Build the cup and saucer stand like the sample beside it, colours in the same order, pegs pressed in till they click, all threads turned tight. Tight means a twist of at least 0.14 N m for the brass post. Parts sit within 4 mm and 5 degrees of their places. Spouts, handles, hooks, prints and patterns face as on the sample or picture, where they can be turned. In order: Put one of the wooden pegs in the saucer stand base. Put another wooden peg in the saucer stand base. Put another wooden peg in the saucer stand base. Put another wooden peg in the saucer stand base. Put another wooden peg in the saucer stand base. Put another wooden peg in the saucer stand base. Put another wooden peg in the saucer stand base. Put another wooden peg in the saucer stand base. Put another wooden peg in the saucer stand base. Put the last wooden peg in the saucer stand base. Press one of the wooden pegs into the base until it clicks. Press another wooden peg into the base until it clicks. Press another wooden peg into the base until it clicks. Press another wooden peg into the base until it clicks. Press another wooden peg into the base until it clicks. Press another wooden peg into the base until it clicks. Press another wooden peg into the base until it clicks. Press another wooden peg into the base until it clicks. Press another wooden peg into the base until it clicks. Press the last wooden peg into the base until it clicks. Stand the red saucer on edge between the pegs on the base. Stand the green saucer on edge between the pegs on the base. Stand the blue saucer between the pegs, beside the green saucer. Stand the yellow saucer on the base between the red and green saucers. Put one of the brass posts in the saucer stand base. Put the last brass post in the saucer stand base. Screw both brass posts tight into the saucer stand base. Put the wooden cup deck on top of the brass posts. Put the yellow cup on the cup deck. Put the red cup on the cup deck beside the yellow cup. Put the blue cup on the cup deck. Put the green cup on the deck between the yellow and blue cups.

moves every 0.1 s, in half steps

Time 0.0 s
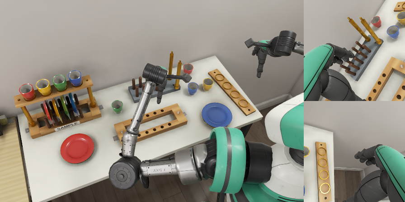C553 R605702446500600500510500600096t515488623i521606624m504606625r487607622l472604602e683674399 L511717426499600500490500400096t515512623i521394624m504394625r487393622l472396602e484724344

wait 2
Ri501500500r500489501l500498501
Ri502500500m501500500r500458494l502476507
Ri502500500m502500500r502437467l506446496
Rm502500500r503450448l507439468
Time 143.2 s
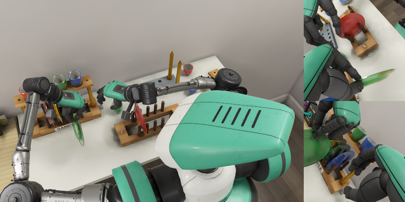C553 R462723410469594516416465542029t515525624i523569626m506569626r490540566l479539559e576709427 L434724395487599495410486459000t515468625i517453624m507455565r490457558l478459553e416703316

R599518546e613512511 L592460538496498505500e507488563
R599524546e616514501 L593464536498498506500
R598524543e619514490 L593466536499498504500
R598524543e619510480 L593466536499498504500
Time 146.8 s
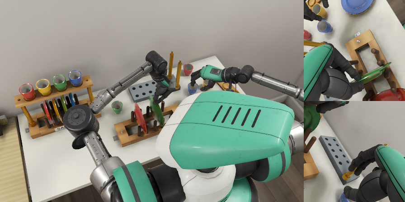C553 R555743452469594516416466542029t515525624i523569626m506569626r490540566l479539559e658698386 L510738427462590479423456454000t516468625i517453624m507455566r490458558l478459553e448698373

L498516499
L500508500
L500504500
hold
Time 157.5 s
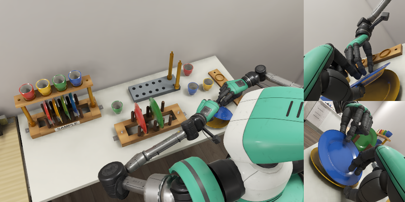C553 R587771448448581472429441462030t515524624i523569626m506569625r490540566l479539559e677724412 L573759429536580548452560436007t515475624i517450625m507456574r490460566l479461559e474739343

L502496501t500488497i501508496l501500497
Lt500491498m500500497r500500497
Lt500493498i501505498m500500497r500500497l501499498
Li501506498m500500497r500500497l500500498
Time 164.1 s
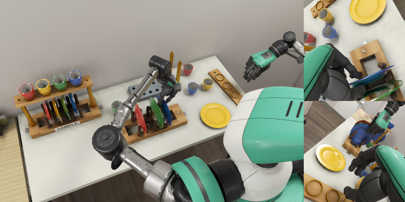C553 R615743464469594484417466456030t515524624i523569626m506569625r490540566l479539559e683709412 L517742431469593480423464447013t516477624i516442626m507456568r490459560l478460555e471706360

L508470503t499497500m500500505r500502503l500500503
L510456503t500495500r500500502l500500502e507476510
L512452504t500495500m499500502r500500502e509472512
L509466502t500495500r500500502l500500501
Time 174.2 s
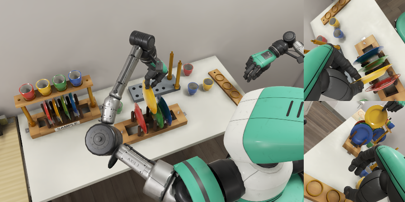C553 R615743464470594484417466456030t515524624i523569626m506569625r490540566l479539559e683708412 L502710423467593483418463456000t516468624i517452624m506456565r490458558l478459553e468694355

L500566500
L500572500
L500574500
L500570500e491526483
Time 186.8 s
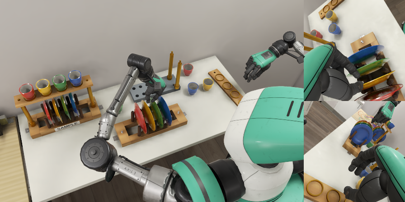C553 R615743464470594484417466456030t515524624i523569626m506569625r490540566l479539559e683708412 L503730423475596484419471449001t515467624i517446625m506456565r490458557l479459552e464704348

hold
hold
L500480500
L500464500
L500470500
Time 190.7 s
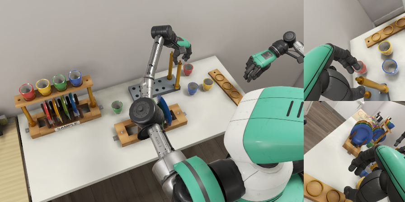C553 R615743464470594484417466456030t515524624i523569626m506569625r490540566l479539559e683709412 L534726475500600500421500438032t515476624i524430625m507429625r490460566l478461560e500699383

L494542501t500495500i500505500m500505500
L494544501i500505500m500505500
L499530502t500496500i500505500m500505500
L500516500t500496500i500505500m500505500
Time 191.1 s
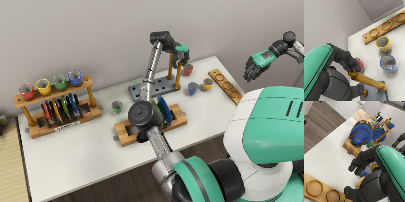C553 R615743464470594484417466456030t515524624i523569626m506569625r490540566l479539559e683709412 L533733475500600500421500438022t515472624i524435625m507434625r490460566l478461560e499704383

L501504498t500496500i500505500m500505500
Lt500496500i500505500m500505500
Lt500496500i500506500m500505500
Lt500501500i500501500m500505500
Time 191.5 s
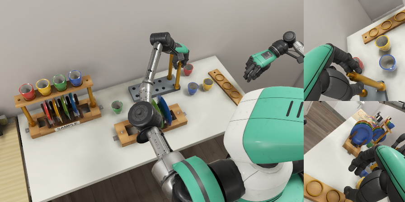C553 R615743464470594484417466456030t515524624i523569626m506569625r490540566l479539559e683709412 L533735475500600500421500438012t515468625i524440626m507441626r490460566l478461560e499704382

Lm500506500
L500490500t500494499i499504499m500501499l500500499
L500480500t501487497i499507498m499502498r500500498l501500498
L501464498t500488497i499506498m500500498r500500497l501500497e502474504
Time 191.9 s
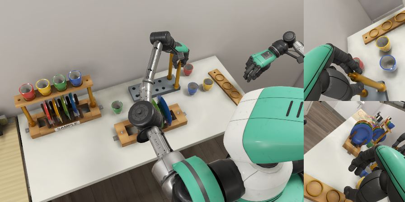C553 R615743464470594483417466456030t515524624i523569626m506569625r490540566l479539559e683709412 L533733475500600500421500438011t515468625i524441626m506443625r490460566l479461559e499703383

L495454496t501490497i499507498m500502499r500500497
L465446490t502489497i498508498m500503499r500500497l501500497
L433446482i498509497r500500497
L408458475t503488496i498510496m499505498r500500497l500500498
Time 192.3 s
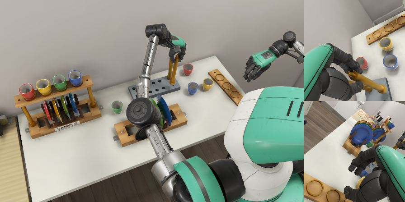C553 R615743464470594483417466456030t515524624i523569626m506569625r490540566l479539559e683709412 L529724474500600500421500438009t514467624i524441626m506443625r490460562l479461556e496698381

L396476471t503487496r500500497l500500498
L392488470m500504498l500500498
L394492467r500499497l500499498
L398494459i497510497m500502499l500499498e454496467
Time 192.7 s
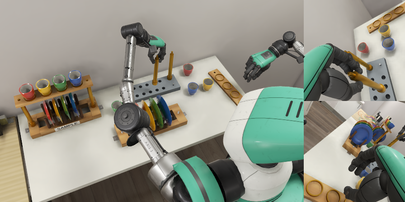C553 R615743464470594484417466456030t515524624i523569626m506569625r490540566l479539559e683709412 L505719467500600501421500438008t514467624i525441626m506445624r491460559l479460553e487697376

L402492450e449498458
L409490438r499499499l500499499e443504449
L419494425e439516438
L433494413e435516424
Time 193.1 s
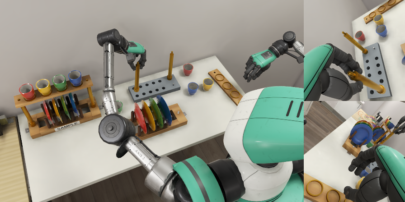C553 R615743464470594483417466456030t515524624i523569626m506569625r490540566l479539559e683709412 L488718457500600501421500438009t514467624i524441626m506445624r490459557l478459552e475699365

L447494401t503487496r500499499l500499499e437520418
L462492395e442520408
L472494392
L476498390
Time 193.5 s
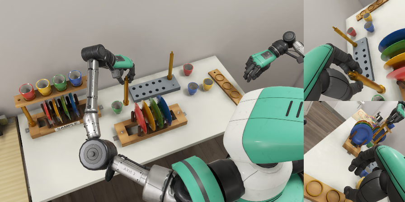C553 R615743464470594483417466456030t515524624i523569626m506569625r490540566l479539559e683709412 L477717436499600501422500438009t515466624i524441626m506445625r490458556l478458551e463703345

L477506392
L480516404
L484526422
L490534447
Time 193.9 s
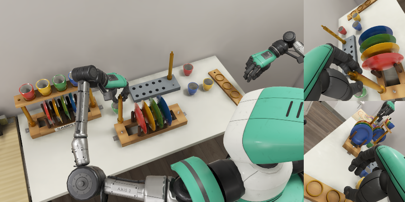C553 R615743464470594484417466456030t515524624i523569626m506569625r490540566l479539559e683709412 L472720413499600501422500438009t515466624i524441626m506445625r490458556l478458551e457705325

L495536471i497512496r500499500
L497532488
L501526496498500499500
L501514498
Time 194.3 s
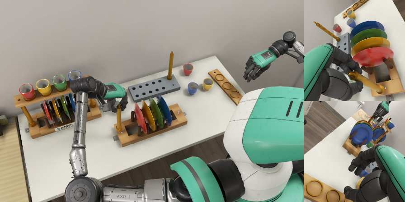C553 R615743464470594483417466456030t515524624i523569626m506569625r490540566l479539559e683709412 L471727409500600500421500438009t515466624i524441626m506445625r490457556l478458551e457707319

hold
hold
hold
L503500500i498512495m500501499
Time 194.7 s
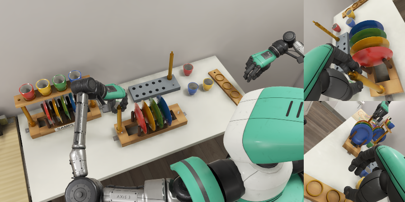C553 R615743464470594484417466456030t515524624i523569626m506569625r490540566l479539559e683709412 L471728409500600500421500438009t515466624i524441626m506445625r490457556l478458551e457707319

L506502499
L507504500
L507504500
L507502500
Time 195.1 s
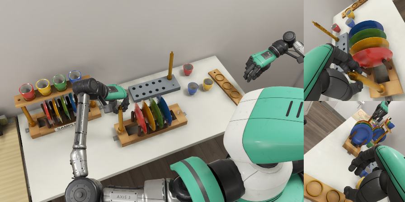C553 R615743464470594484417466456030t515524624i523569626m506569625r490540566l479539559e683709412 L473729409500600500421500438009t514466624i524441626m506444624r490457556l478458551e457707319

L506502499
L506502499
L506502499
hold
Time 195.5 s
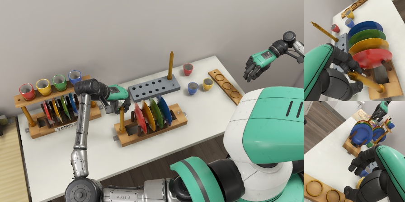C553 R615743464470594484417466456030t515524624i523569626m506569625r490540566l479539559e683709412 L474730409500600500421500438009t514466624i524441626m506444624r490457556l478458551e457707318

hold
Lm501501500
hold
hold
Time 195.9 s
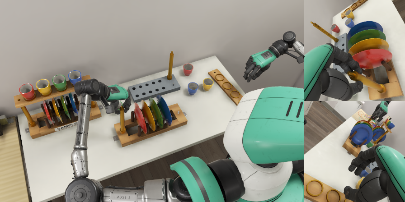C553 R615743464470594484417466456030t515524624i523569626m506569625r490540566l479539559e683709412 L474730409500600500421500438009t515466624i524441626m506444625r490457556l478458551e457707318

L498500499
hold
L498500499
hold
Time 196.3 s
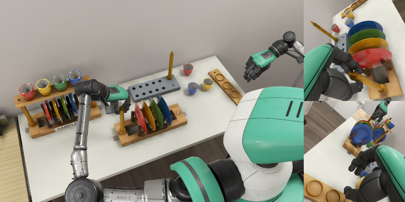C553 R615743464470594484417466456030t515524624i523569626m506569625r490540566l479539559e683709412 L474730409500600500421500438009t515466624i524441626m507444625r490457556l478458551e457707318

hold
hold
L499498502
L498498503
Lt504487496m500501500
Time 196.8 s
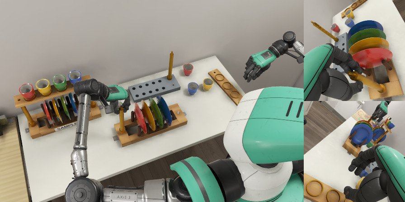C553 R615743464470594484417466456030t515524624i523569626m506569625r490540566l479539559e683709412 L473730410500600500421500438009t515466624i524441626m507444625r490457556l478458551e457707319

hold
hold
L500500500
L499500502
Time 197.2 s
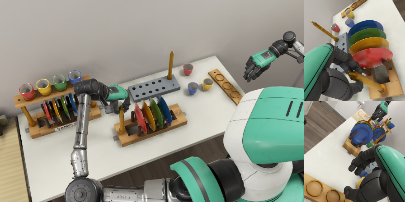C553 R615743464470594484417466456030t515524624i523569626m506569625r490540566l479539559e683709412 L473730410500600500421500438009t515467624i524441626m507444625r490457556l478458551e457708319

hold
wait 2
L500500500
L499500502
hold
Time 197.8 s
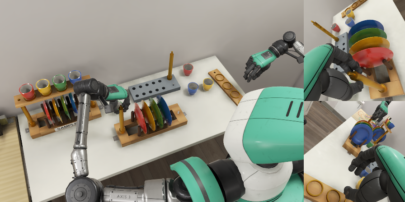C553 R615743464470594484417466456030t515524624i523569626m506569625r490540566l479539559e683709412 L473730410500600500421500438009t515467624i524441626m507444625r490457556l478458551e457708319

hold
L500500500
hold
hold
L500500500
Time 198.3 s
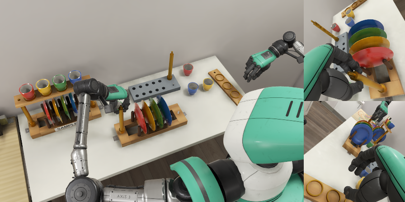C553 R615743464470594484417466456030t515524624i523569626m506569625r490540566l479539559e683709412 L473730410500600500421500438009t515467624i524441626m507444625r490457556l478458551e457708319

L500502500
L500504500
L498506499
L494508498
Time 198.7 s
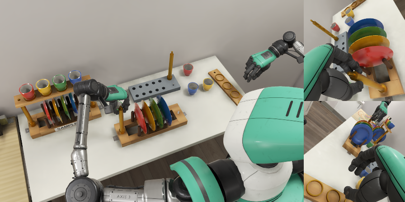C553 R615743464470594484417466456030t515524624i523569626m506569625r490540566l479539559e683709412 L473731410500600500421500438009t515467624i524441626m507444625r490457556l478458551e457708319

L492506497
L496504499i498509497m499504498
hold
hold
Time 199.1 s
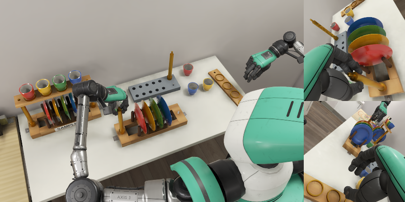C553 R615743464470594484417466456030t515524624i523569626m506569625r490540566l479539559e683709412 L472732410500600500421500438009t515468624i524442626m506446624r490457556l478458551e457708319

Lt504486496i497511496m500502499
L497502500500506500500
L497502500500538500500e502500537
L498502503500574500500
L496502505500594500500
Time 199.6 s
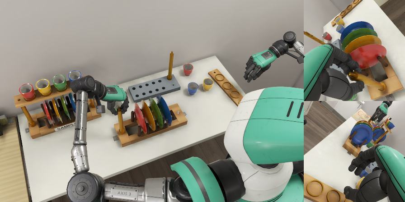C553 R615743464470594484417466456030t515524624i523569626m506569625r490540566l479539559e683709412 L472732410500600500408500461009t518467624i523440626m506446624r490457556l478458551e458709326

L498502503500590500500t500487496
L496502502500558500500
L496502502499524502500t497488496
hold
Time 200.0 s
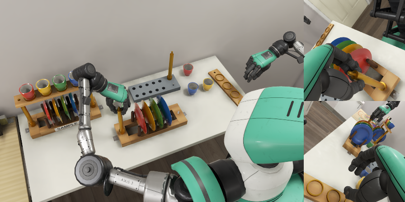C553 R615743464470594484417466455030t515524624i523569626m506569625r490540566l479539559e683709412 L472732410500600500400500503008t518466624i524439626m506446624r490457556l478458551e461709338

hold
Lt498492498i499510497m500501500
Lt500497499i500504499
L496492502t500501500i500499500m500499500
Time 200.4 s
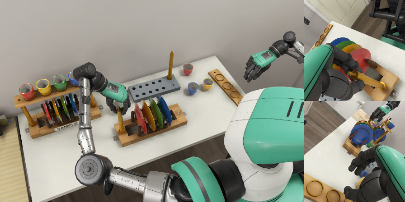C553 R615743464470594484417466455030t515524624i523569626m506569625r490540566l479539559e683709412 L472732410500600500400500503009t517466624i524439626m506446624r490457556l478458551e461709339

L496478499t500501500i499499500
L497456500t500502500i499499500m500498500e499474504
L502440504500498500500t500503500i499499499m500497500e501462506
L517436523502484501500t500506500i499497499m500492500r500501501l500501501e503462515
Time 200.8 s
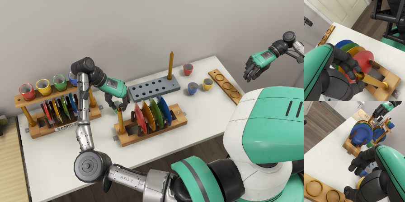C553 R615743464470594483417466456030t515524624i523569626m506569625r490540566l479539559e683709412 L471724411500600500400500503013t517468624i524436627m506443624r490457556l478458551e461705340

L535442547500470500500t499510500i500492499m500487500r500500503
L547458564500464500500t498507500i500494499m500489501r500501504l501502505
L553472576500462500500r500502507l501501504
L556480578500462500500i501500500l501501506
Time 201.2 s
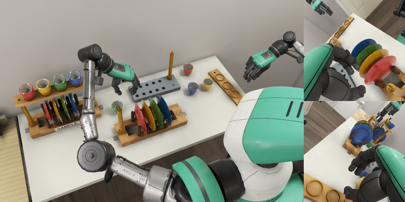C553 R615743464470594484417466456030t515524624i523569626m506569625r490540566l479539559e683709412 L480715423500600500402500479031t516476624i523429625m506431625r490459561l479460555e463700347

L556484578500462500500i500501500m500499500r500501505
L556488578502462501500r500500502l500501503
L557488580502462501500r500500502
L557490580502460501500l500500501
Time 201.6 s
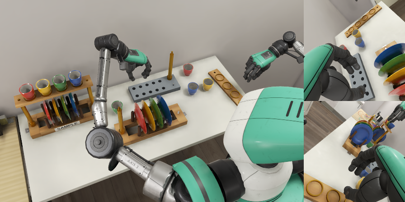C553 R615743464470594484417466455030t515524624i523569626m506569625r490540566l479539559e683709412 L492712440500600499412499453032t516477624i523430625m506430625r490460565l478461559e469698357

L557490580503460500500
L557488580503462500500
L556488578502462501500
L556488581502462501500
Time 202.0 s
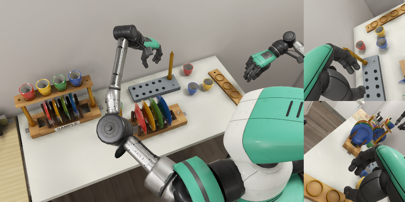C553 R615743464470594484417466455030t515524624i523569626m506569625r490540566l479539559e683709412 L503709456500600499428499431032t516477624i523430625m506430625r490460566l478461559e477695367

L556490581502462501500
L557492580502460501500e559470545
L557496580502460501500
L556506578503462500500
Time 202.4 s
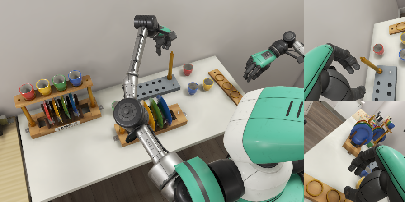C553 R615743464470594484417466455030t515524624i523569626m506569625r490540566l479539559e683709412 L515708473500600499450499413032t516477624i523430625m506430625r490460566l478461559e490689377

L553522576502462501500
L544546567502462501500
L537566554502462501500
L522578534502466501500
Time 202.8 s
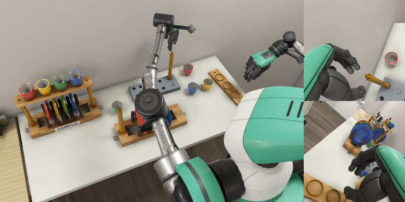C553 R615743464470594484417466455030t515524624i523569626m506569625r490540566l479539559e683709412 L525716487500600499475499403032t516477624i523430625m506430625r490460566l478461559e504689384

L511576516502472501500
L502550504502482501500
hold
hold
